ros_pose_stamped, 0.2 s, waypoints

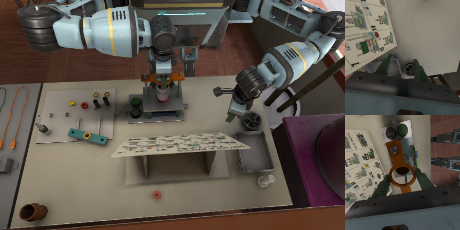R 341 -77 230, 0 0 -100, -100 -1 0, 67. L 459 183 143, 0 0 -100, -91 42 0, 54. Base. Camera 808 -98 866, -44 6 -90, 7 100 4
right_pose: {position: {x: 0.3413, y: -0.0765, z: 0.2300}, orientation: {x: -0.710, y: 0.704, z: 0.000, w: 0.002}}
right_gripper: {position: 0.0669}
left_pose: {position: {x: 0.4587, y: 0.1829, z: 0.1428}, orientation: {x: 0.539, y: -0.843, z: 0.002, w: 0.000}}
left_gripper: {position: 0.0539}
base: {forward: 0.0000, left: 0.0000, turn_left: 0.000}

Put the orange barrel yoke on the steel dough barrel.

right_pose: {position: {x: 0.3413, y: -0.0765, z: 0.1967}, orientation: {x: -0.710, y: 0.704, z: 0.000, w: 0.002}}
right_gripper: {position: 0.0570}
left_pose: {position: {x: 0.4587, y: 0.1823, z: 0.1428}, orientation: {x: 0.539, y: -0.843, z: 0.002, w: 0.000}}
base: {forward: -0.0001, left: 0.0000, turn_left: 0.000}
